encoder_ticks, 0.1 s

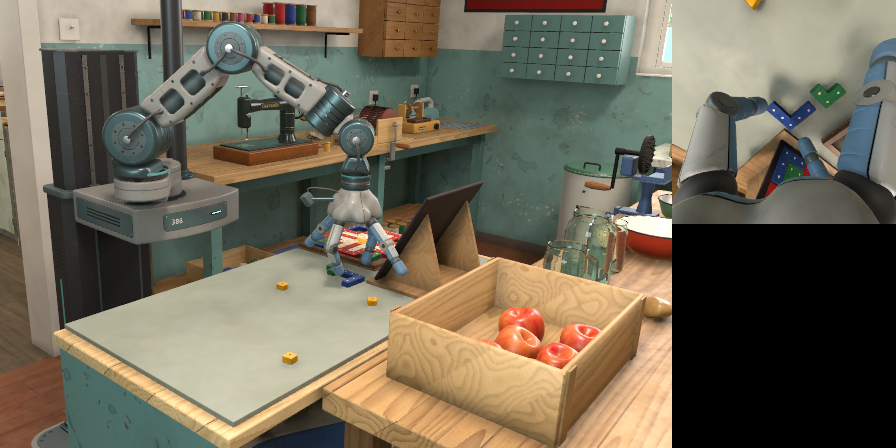R joints 41 -76 41 90 0 49 -52, 543 149 57, 0 1 -100, 3 100 1, 66, tips 0 -42 158, 124 0 138, 0 42 158, -124 0 138. Torso joints 590. Base. Camera 1312 -853 507, -61 74 -28, 77 64 3
2509,1183,2512,3075,2043,2600,1453,66,0,-42,158,124,0,138,0,42,158,-124,0,138,590,0,0,2048

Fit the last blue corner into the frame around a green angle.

2519,1165,2538,3060,2053,2595,1458,66,0,-42,158,124,0,138,0,42,158,-124,0,138,587,0,0,2048
